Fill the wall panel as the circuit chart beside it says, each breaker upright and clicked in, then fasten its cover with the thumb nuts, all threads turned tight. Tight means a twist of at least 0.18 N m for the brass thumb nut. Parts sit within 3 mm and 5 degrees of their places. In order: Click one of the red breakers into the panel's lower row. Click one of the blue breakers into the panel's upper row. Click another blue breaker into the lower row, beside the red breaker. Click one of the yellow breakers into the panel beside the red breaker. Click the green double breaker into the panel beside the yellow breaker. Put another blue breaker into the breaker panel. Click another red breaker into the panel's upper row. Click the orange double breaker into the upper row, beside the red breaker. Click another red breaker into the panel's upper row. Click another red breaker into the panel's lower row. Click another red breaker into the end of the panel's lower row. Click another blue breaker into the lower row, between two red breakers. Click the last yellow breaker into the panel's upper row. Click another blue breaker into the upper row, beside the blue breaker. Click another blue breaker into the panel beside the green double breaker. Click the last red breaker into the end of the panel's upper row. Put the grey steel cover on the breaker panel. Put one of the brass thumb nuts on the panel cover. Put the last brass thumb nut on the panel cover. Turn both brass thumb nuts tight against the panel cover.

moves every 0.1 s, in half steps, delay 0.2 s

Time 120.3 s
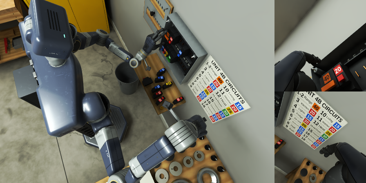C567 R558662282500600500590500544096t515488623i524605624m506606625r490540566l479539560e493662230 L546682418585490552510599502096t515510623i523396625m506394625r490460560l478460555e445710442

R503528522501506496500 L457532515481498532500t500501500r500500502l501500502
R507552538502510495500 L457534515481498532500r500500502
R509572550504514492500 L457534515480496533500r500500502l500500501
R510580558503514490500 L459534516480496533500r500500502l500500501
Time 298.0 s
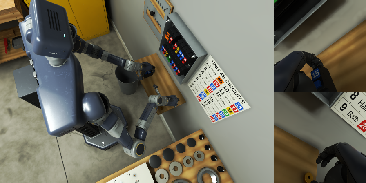C567 R571766345517598505595482525039t515520624i523573626m506573626r490540566l478539559e503715264 L531760402518598508411520458068t514496625i525413625m507413625r490460559l479460554e430728426

L504428494515500465500
L506426494515500465500e490504497
L507424495516500467500m499534490r499498499l500499499e499500503
L507424495516500467500e501498502
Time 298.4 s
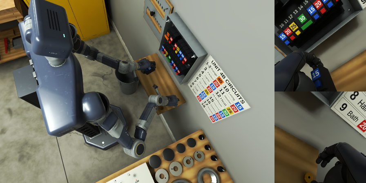C567 R571766345517598505595482525039t515520624i523573626m506573626r490540566l478539559e503715264 L532745402543588520420547462068t514496625i525413625m507413625r490458556l478459551e424730424

L507424495515500465500e503498503
L507424495515500465500e506498504
L509426495517500464500e511496507
L509426495517500464500t509433474e516494509
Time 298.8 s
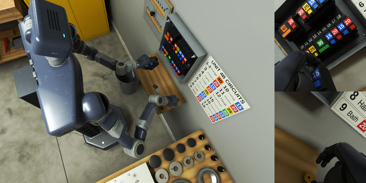C567 R571765345517598505595482525039t515520624i523573626m506573626r490540566l478539559e504715264 L535728401564571530436570470068t514496625i525414625m508413625r490457556l478458551e424730424

L509426495515500465500e519492512
L509426497515500465500
L509426497515500465500
L509426497515500465500
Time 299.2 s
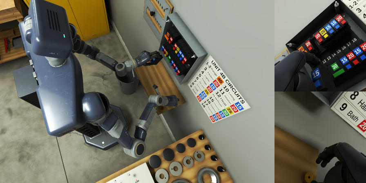C567 R571766345517598505595482525039t515520624i523573626m506573626r490540566l478539559e504715264 L538710400580548537457588479068t515496625i525414625m508413625r490457556l478458551e427729426

L509426497518500466500
L509426497518500466500
L513434502515500469500
L523450507510502475500
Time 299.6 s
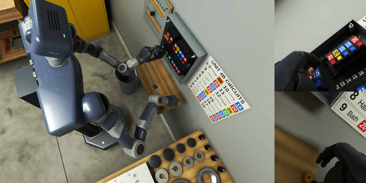C567 R571766345517598505595482525039t515520624i523573626m506573626r490540566l478539559e504715264 L541693399589521541481598491068t515496625i525414625m508413625r490457556l478458551e434726429

L527468512507500483500
L525484512e529480511
L516494509
Lt509433474
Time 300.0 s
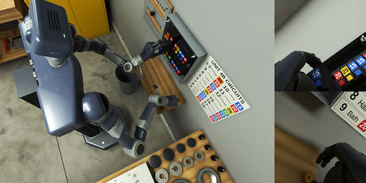C567 R571766345517598505595482525039t515520624i523573626m506573626r490540566l478539559e504715264 L547681401591501542499600500068t515496625i525414625m508413625r490457556l478458551e442721432

hold
hold
hold
hold
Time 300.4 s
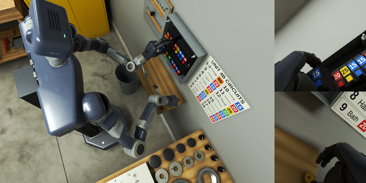C567 R571766345517598505595482525039t515520624i523573626m506573626r490540566l478539559e503715263 L549681402591500542500600500068t518496625i525414625m508414625r490457556l478458551e444719433

L498502501
Lt504432473m498532490
hold
hold
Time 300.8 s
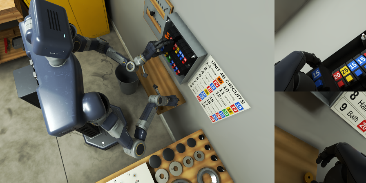C567 R571766345517598505595482525039t515520624i523573626m506573626r490540566l478539559e504715264 L549681402591500542500600500068t519497625i525414625m507414625r490457556l478458551e444719433

L503496508
L514492516501502502500
L531494521t503432473
L541498522
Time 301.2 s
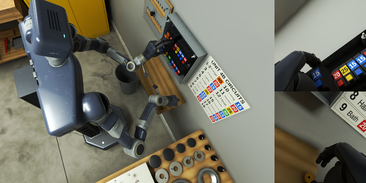C567 R571765345517598505595482525039t515520624i523573626m506573626r490540566l478539559e504715264 L550681403591500542500600500068t519496625i525413625m507414625r490457556l478458551e444719433

L543498521
L543496521
L536498519
L527498516
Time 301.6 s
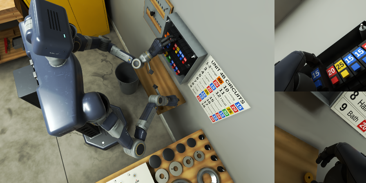C567 R571766345517598505595482525039t515520624i523573626m506573626r490540566l478539559e504715264 L560680407591501541499600500068t516496625i525414625m507414625r490457556l478458551e449716434

L514498510
hold
L499498504500498500500
hold
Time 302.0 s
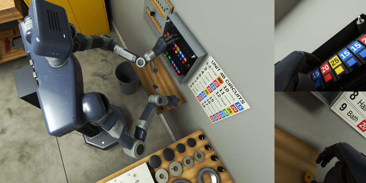C567 R571765345517598505595482525039t515520624i523573626m506573626r490540566l478539559e503715263 L565680409591501541499600500068t515497625i525414625m507414625r490457556l478458551e453713434

hold
L510498511
L521498518
L522500520
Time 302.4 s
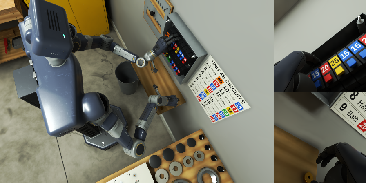C567 R571765345517598505595482525039t515520624i523573626m506573626r490540566l478539559e504715264 L565680409591501541499600500068t515497625i525414625m507414625r490457556l478458551e453713434

L522502520
L522502520
L519502519t507430475
L501502510
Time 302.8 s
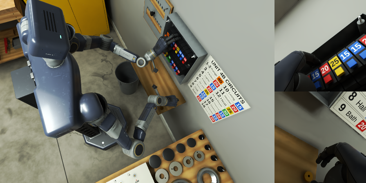C567 R570765344517598505595482525039t515520624i523573626m506573626r490540566l478539559e504715264 L565680409591501541499600500068t514499624i524416625m507416624r490457556l478458551e454712433

L484500501
L482500498
hold
hold
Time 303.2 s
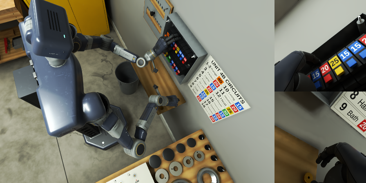C567 R572766345517598505595483525039t515520624i523573626m506573626r490540566l478539559e504715264 L565680409591501541499600500068t515498624i525415625m507415625r490457556l478458551e453713433

hold
hold
hold
L486498496500500500500
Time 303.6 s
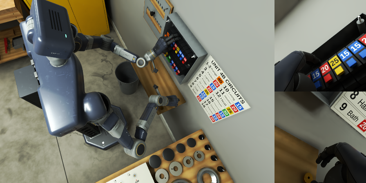C567 R571766345517598505595482525039t515520624i523573626m506573626r490540566l478539559e503715263 L565680409591500542499600501068t515498624i525415626m507415625r490457556l478458551e453713434

hold
L485498494
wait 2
L488498496t502462495i498518498m499517496
L490498497t500501500i500501500m500501500
Lt500502500i500499500m500499500
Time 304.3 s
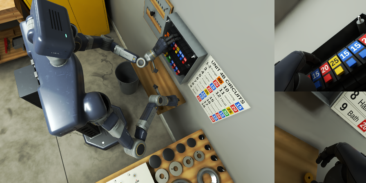C567 R571766345517598505595482525039t515520624i523573626m506573626r490540566l478539559e503715263 L565680409591500542500600501068t515498624i525415626m507415625r490457556l478458551e453713433

L486498496t500503500i500498500m500498500
L476500491t500502500i500496500m500496500e491502505
L466500487t500505499i500492500m500492500r500501502l500501501
L448500484503498501500t500509499i500485500m500485500r501504504l501503503
